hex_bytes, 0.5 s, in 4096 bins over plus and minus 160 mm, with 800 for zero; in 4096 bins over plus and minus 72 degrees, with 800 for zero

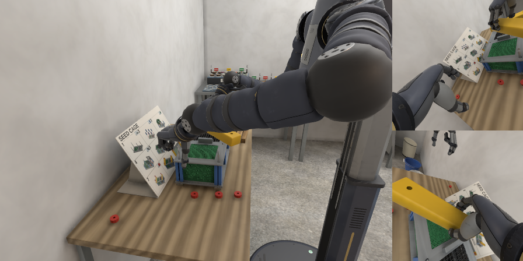R 46 394 976, -14 99 -10, -80 -17 -57, 49, tips 15 14 124, 24 78 125, 7 78 125, -10 40 59, -20 38 54. L -73 357 644, -13 97 20, 54 24 -81, 74, tips 15 -2 124, 24 -91 125, 6 -91 125, -10 -41 66, -22 -39 59. Base. Camera 647, -1 40 92, 100 3 0

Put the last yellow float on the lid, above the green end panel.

818B0C8AE8008665BEA57800800800800800800800800800800800800800800800800800800800800800390800800800800800800800800800800800800800800800800800800
